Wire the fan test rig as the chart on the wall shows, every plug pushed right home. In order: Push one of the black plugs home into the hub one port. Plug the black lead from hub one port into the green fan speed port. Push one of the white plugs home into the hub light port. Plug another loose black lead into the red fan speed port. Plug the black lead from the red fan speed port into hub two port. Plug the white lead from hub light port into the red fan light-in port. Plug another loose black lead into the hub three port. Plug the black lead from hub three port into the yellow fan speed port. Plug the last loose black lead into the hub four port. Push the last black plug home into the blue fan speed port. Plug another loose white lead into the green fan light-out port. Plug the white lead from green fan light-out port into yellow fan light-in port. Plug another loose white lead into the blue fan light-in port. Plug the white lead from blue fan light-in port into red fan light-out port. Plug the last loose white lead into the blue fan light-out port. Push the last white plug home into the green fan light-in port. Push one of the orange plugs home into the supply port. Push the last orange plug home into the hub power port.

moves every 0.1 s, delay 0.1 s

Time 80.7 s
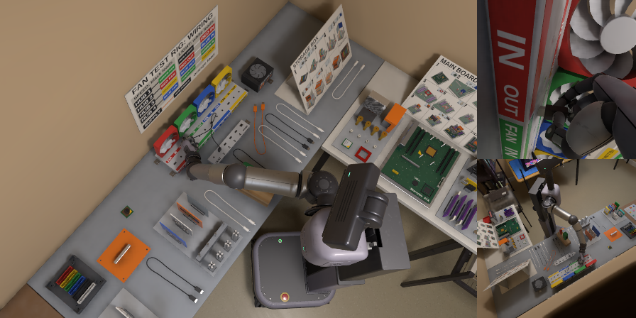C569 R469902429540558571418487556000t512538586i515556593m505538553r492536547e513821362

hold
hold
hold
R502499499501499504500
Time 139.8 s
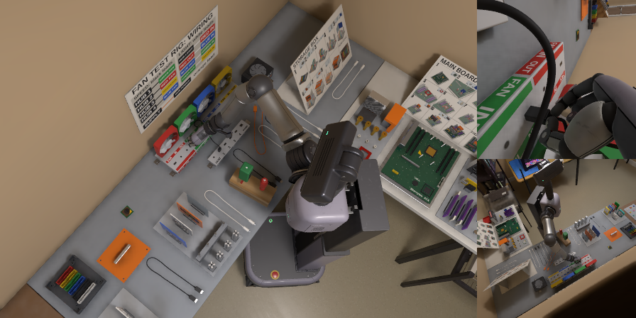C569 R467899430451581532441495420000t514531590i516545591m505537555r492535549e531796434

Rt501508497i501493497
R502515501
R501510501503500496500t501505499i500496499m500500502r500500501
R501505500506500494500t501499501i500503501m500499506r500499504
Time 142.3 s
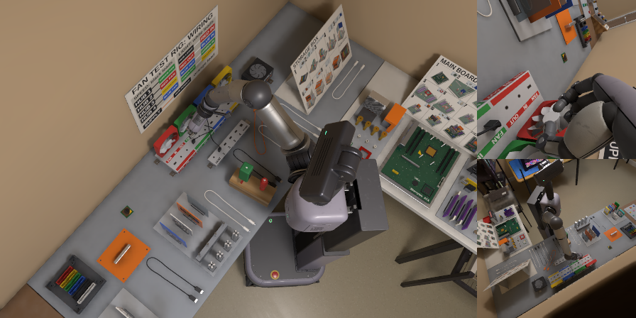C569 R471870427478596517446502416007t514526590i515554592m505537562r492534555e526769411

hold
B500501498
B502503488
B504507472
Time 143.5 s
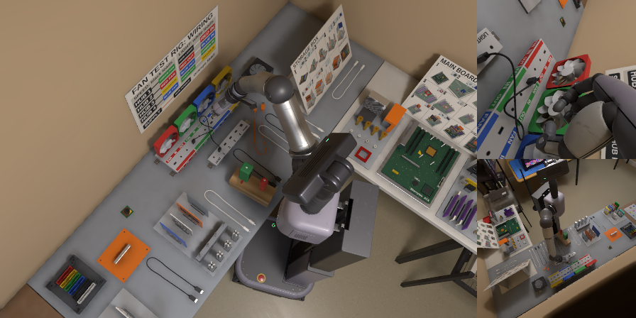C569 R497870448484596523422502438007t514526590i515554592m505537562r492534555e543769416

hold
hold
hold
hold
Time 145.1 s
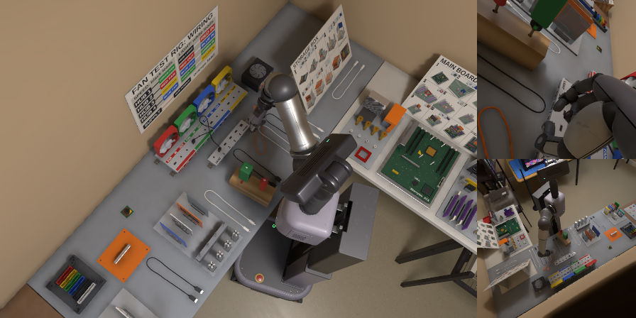C569 R537878435512599492426504433008t515525590i515554592m505537562r492534555e546771418

R567515476485497482500e495524516
R564521477486496482500e496532520
R561528478486496483500
R551535480488497484500
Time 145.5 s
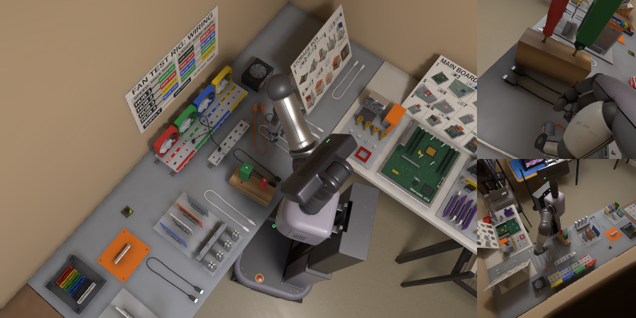C569 R563884425534590474430506429008t515525590i515554592m505537562r492534555e545778423

R541539483490498486500
R529536487493498489500
R520530490495499493500
R511519494497499496500
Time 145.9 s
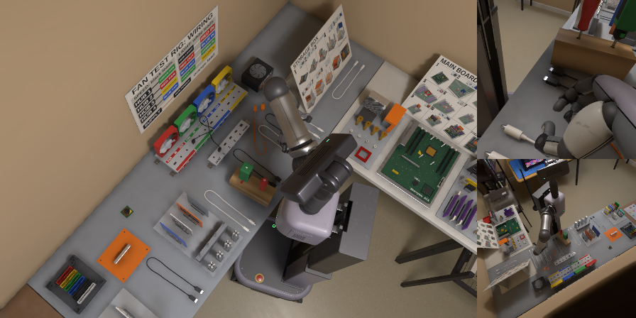C569 R576896419547581464433507426008t515525590i515554592m505537562r492534555e544794431

hold
hold
hold
hold
hold
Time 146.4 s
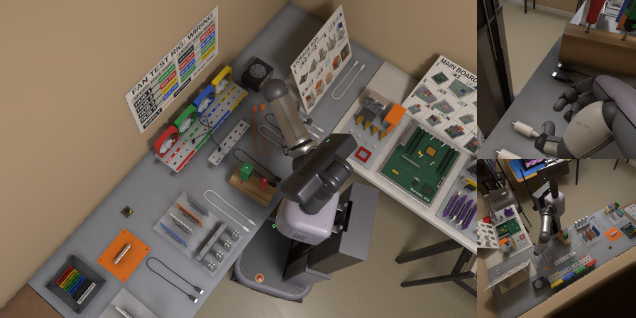C569 R578900418549579463433507426008t515525590i515554592m505537562r492534555e545800432

R504506496501500500500
R508513493503500500500
R513521490504499499500
R515525489505499499500
R514525490
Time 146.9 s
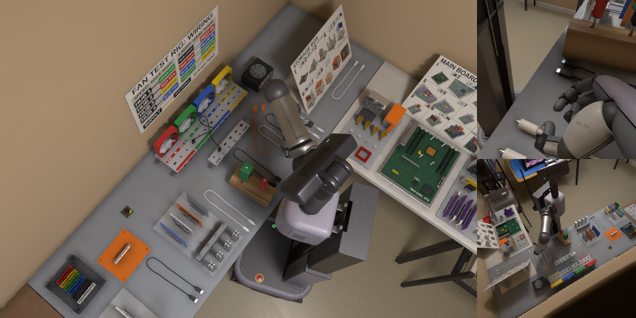C569 R580903416550579465434509426008t515525590i515554592m505537562r492534555e546802433

R511522492503500500500
R508516494
R505511496
hold
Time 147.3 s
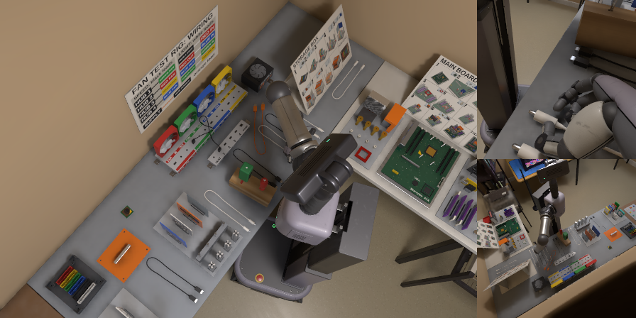C569 R584911414550580468434512426008t515525590i515554592m505537562r492534555e549808435

hold
R500500499
Rt499504500i500495500
R500500499t499505500i500494500
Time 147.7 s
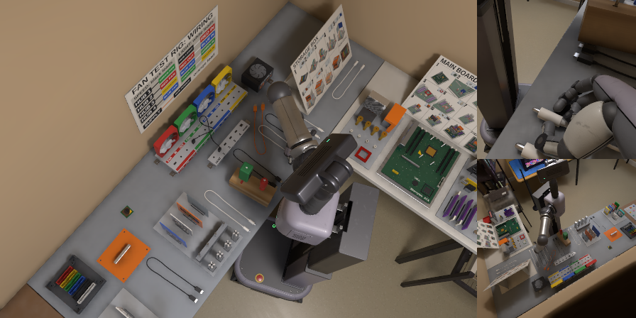C569 R585913413550580468434512426008t515525590i515554592m505537562r492534555e550809436

Rt500504500
Ri501494499
Rt501503497i501493496
Rt502516489i504482487m500500498r500501498
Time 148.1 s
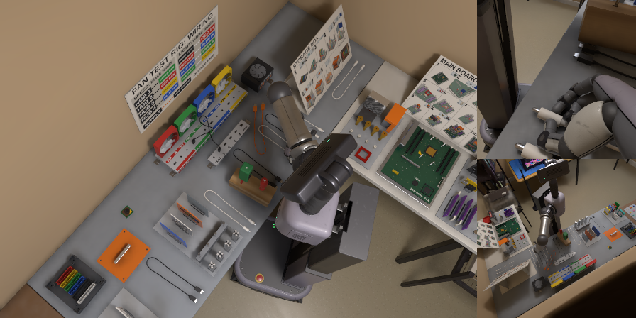C569 R585913413550580468434512426002t514528591i515549592m505537562r492533555e550809436

Rt504526479i506476477m500500497r500500497
Rt504524483i506479481
Ri505477482m500500497r500500498
Rr500500498
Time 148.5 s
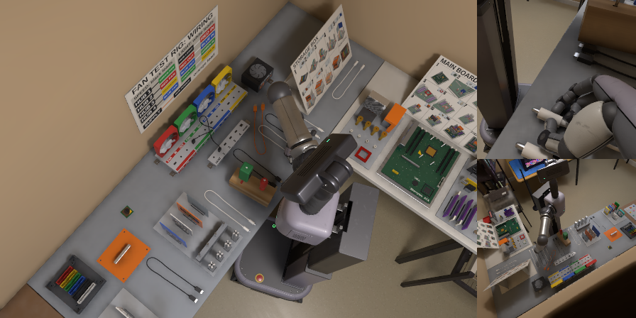C569 R585913413550580468434512426001t515529590i516548592m505537559r492534553e550809436

Ri506477481m500500497r500500498
Rt503523483i506477480r500500498
Rt502522484i505478481m500500497r500500498
R500500499t502518488i505481485r500501498
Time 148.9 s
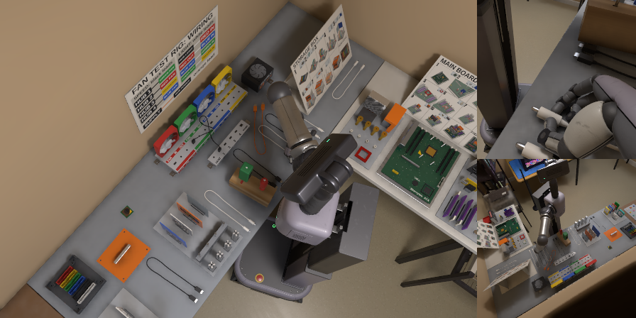C569 R585913413550580468434512426000t515529590i515548593m505537557r492534551e550809436

R500501499t502515491i504483488m500500498r500501498
Rm500501498r500501498
Rt502516490
Rt502519487i505481484r500501499
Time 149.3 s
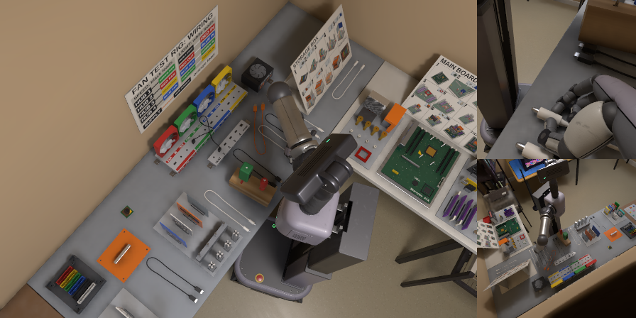C569 R585913413550580468434512426001t515529590i515548593m505537554r492535548e550809436

Rt503522484i506478481
Rt503525481i506476478
Rt504527478i507474475r500501500
Rt505529475i508473471
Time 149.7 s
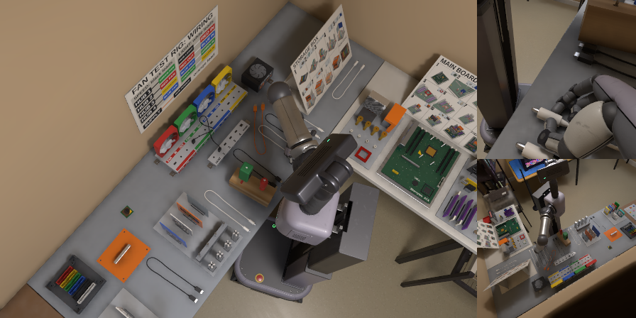C569 R585913413550580468434512426001t515529590i515548592m505538553r492536547e550809436

R499501499t505530473i508472469
hold
R499501499
R498495499502500502500
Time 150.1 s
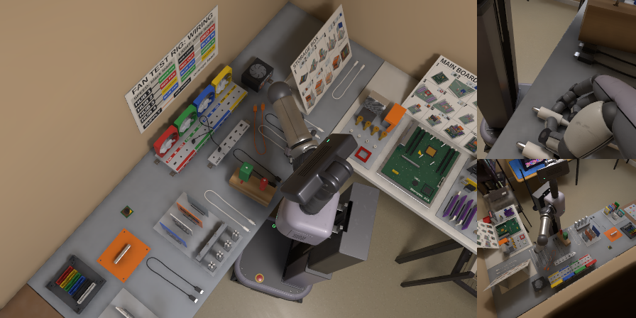C569 R585913413550580468434512426000t515530590i515549592m505538553r492537547e550809436

R495484498504500505500
R491467498507499509500t505527476i508471470
R487451497510499514500t504523481i508472474m500501499r500500499e504439488
R480440496513499519500t503520485i506474478m500501498r500501498e509426480
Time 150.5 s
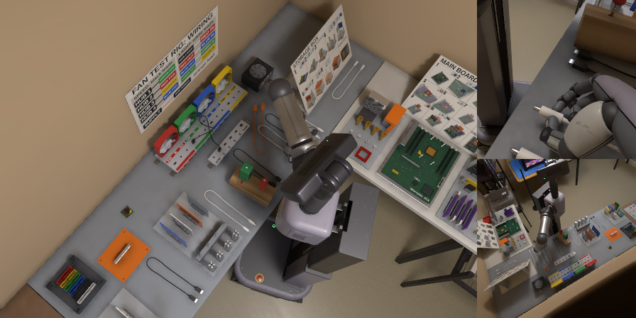C569 R583907413545585473434512426000t515532590i515550593m505538553r492537547e550803435

R472435495515500523500t502516489i505477483e513419470
R460441495517500525500t503519486i506476481e516423464
R446456495518500525500t503523482i506475477m500499501r500500501e521436465
R434473494518500525500t504526478i507473474e523453472
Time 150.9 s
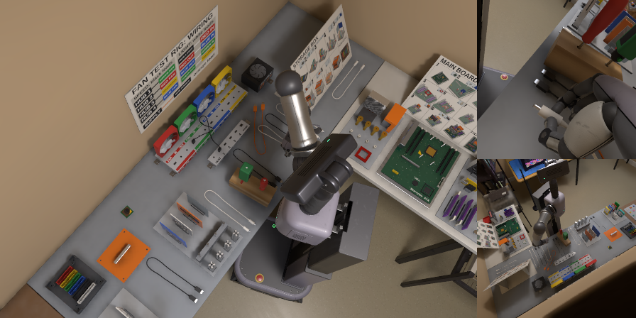C569 R572887413522597491431509428001t515530590i515548592m505539551r492537545e552778426

R428486494517500524500t505528475i508472470e518472482
R425494495516501523500t505529473i508471468e506486489
R424498495516501522500t505528474r500499500e498496495
R423500494516501522500e502503504
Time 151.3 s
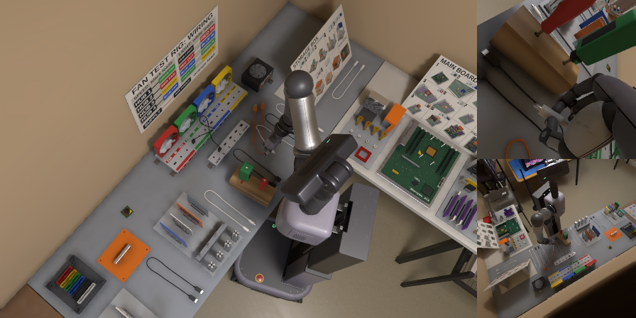C569 R547883413496599511429505429000t515531590i515549592m505538552r492537546e558765418

R422500494517501522500e503510511
R423500494517502522500e494516513
R423501495517502522500e476521509
R424508495518502523500e458532505
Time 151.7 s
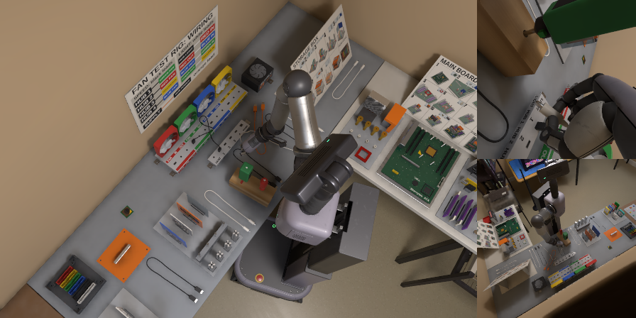C569 R521882413473591531428502431000t515532589i515550592m505538552r492536546e557767420

R426519494520503525500
R436531495520503524500
R452540496518503522500
R470541497515503518500
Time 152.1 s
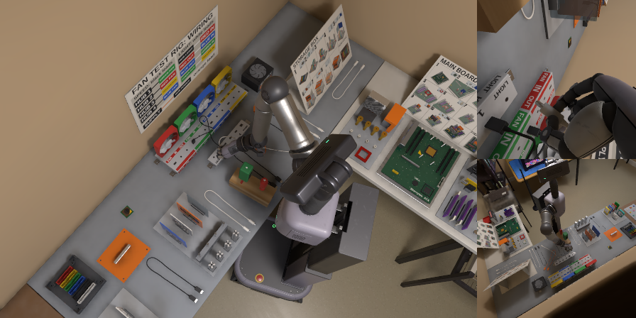C569 R496888413453572550426498433000t515532589i515550591m505538552r492536546e542780422

R483536498511503514500t505526476
R492526498507502509500
R497514498504501505500t505525478i508470471
Rt504522482i507472476m500501499r500501499
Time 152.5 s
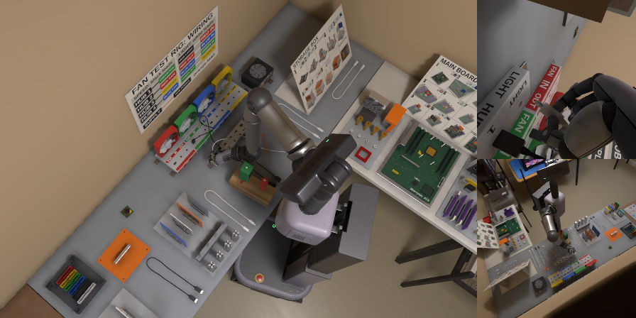C569 R490898414445559560425496434000t515532589i515550591m505538552r492536546e531800424

R500501499t503519486i506475480m500501498
Rt502515489i505478484
Rt501512492i504481488
Rm500500501
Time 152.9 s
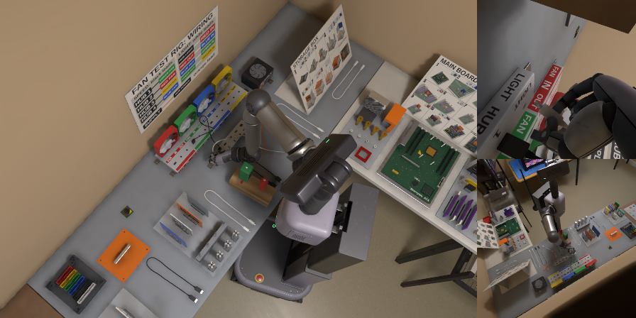C569 R490900413444557561425496434000t515531590i515548592m505539550r492537546e530802423

hold
hold
Ri503484489m500499501r500500501
hold
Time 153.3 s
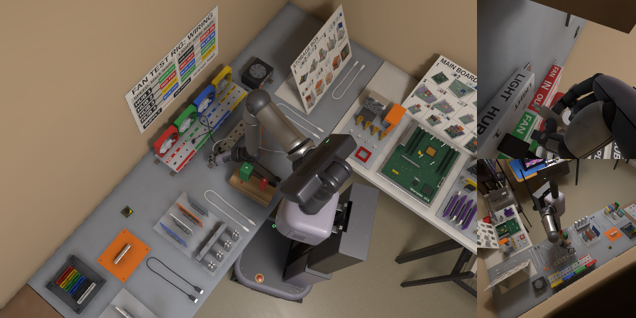C569 R490900413444557561425496434001t515529590i516547592m505539551r492537546e530803423

R500500500501500501500
R499502503505500504500
R497505505509500507500
R497506505509500506500
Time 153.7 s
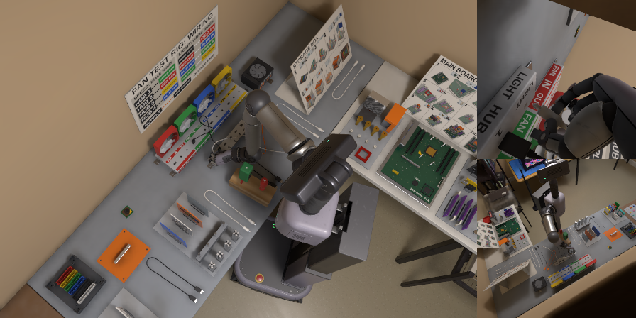C569 R490900414443554562425496434001t514529590i516547592m505538552r492537547e530803423

R498506502
R499504500
R499503500
Rt504519488i504481485m500500501
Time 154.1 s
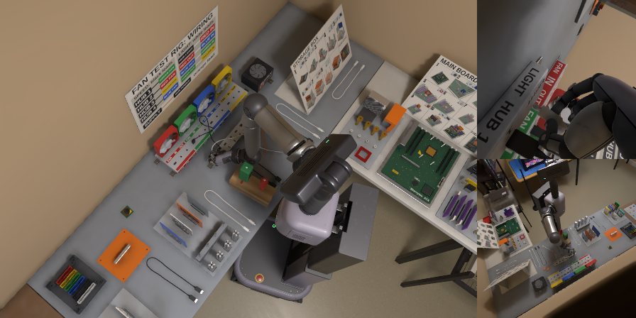C569 R489902415441547566425497434001t513529590i516547592m505538552r492537547e528808423

R498502500t504522485i504479482
R499502500t505525482i505477479
R499503501t506527479i507475475
R500503501t506529476i507473472
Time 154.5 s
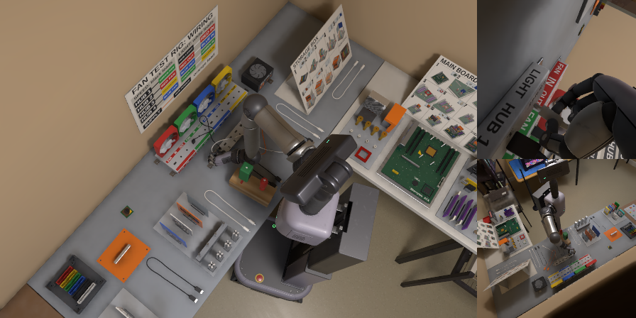C569 R488902415441547566425498434000t513530590i516547592m505538553r492537547e528808422

R501503501t507529474i508472470
hold
Rt507528475
hold
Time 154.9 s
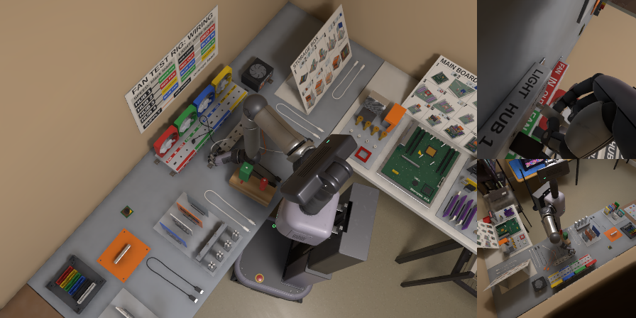C569 R489903415441547566425498434000t513532589i515549592m505538553r492537547e528809422

hold
R502501498500500501500
R504502496499500501500
R504502496
R504502497
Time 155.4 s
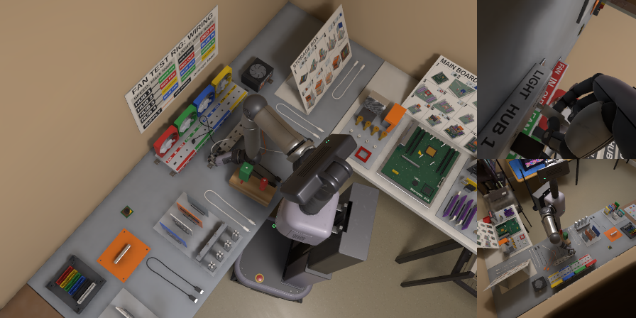C569 R489903415441547566425497434000t512532589i515549592m505538553r492537547e528810423

R503504498499500501500
R503506499
R502507500498500501500
R502508500
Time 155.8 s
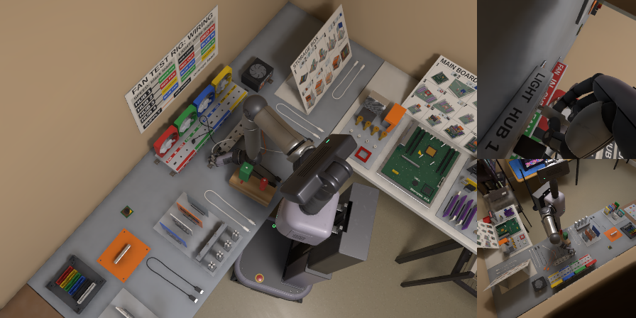C569 R489904415440546565425495434000t512532589i515550592m505538553r492537547e528811423

R502508500
R502508500
R502508501t510525477i509469469
R502507500500500499500
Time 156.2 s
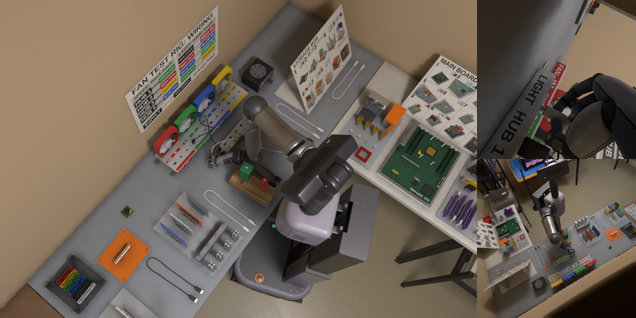C569 R489904415439546565425493434000t510533589i515550592m505538553r492537547e528812423

Rt510525476i509469471
hold
hold
hold
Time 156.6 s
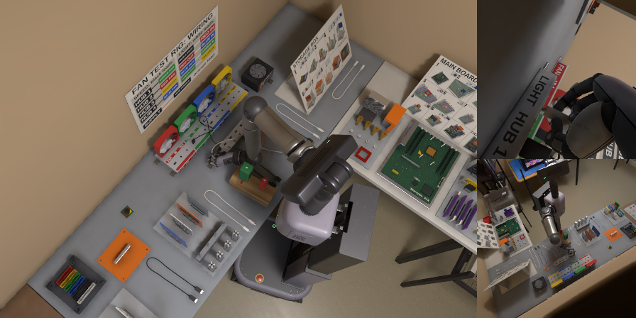C569 R489905415439546565425493434000t510534588i515550591m505538553r492537547e528813423

hold
R503506500
R504506500
R505506500
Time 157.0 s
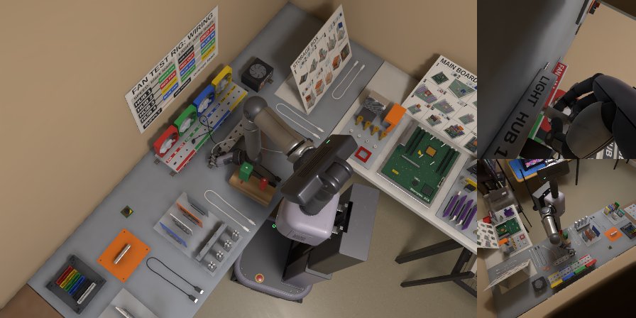C569 R489905415439546565425493434000t510534588i515550591m505538553r492537547e528813423

R505506500
R504506500
R503505500
R503505500
hold
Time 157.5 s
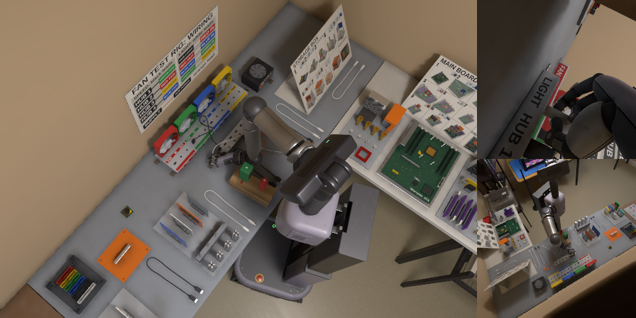C569 R490906415439546565425493434000t510534588i515551591m505538553r492537547e528814423

hold
R501502500t505515490i504480488
R500500499t501500500i500499500e502499502
Rt500499500i500501500
R500499500499500499500t500498500i500503500
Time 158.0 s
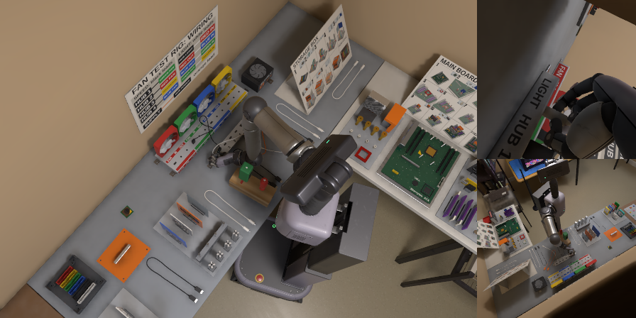C569 R490906415439546565425493434000t510532589i515551592m505538553r492537547e528813423

R499496500496499495500t500497500i500503500
R498492500492499490500t501493501i499504500m500499502r500499502
R498490500489499486500t503491502m500499506r500498505
R499490500487499484500t504491502i500499500m500499506r500497505
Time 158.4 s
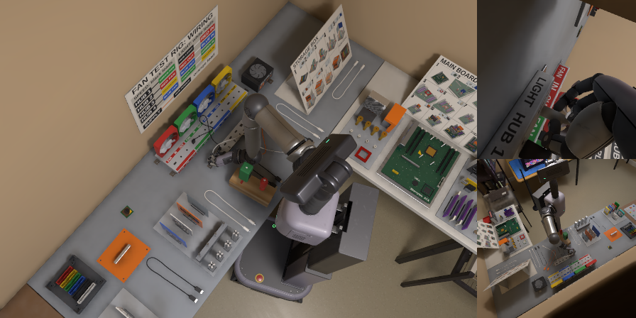C569 R489905414442554561425494434004t512529589i514555592m505537554r492536548e529810424

R499490501487500484500t503492502m500500506r500498506
R499491501487500484500t502494502m500500504
R499492500487500483500m500500503r500500503
R499492499488499484500
